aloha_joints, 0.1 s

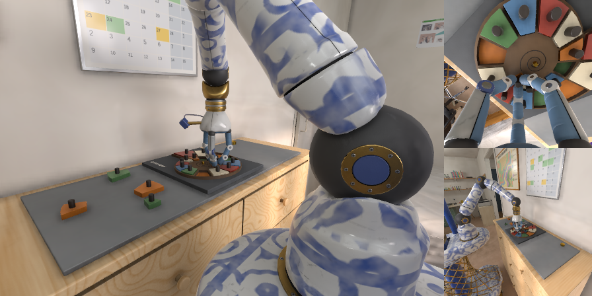R joints -15 35 -54 106 34 56 10, 456 -192 51, -1 0 -100, 44 -90 0, 8, tips 0 -12 148, 11 6 147, -10 6 147. Torso joints 536. Base. Camera 25 283 266, 63 -73 -27, -76 -65 2
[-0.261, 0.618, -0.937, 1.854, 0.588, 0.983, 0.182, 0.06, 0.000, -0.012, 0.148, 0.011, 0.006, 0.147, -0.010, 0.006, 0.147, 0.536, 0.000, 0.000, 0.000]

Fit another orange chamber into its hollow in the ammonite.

[-0.261, 0.618, -0.936, 1.854, 0.588, 0.983, 0.182, 0.07, 0.000, -0.012, 0.147, 0.012, 0.007, 0.147, -0.011, 0.007, 0.147, 0.536, 0.000, 0.000, 0.000]
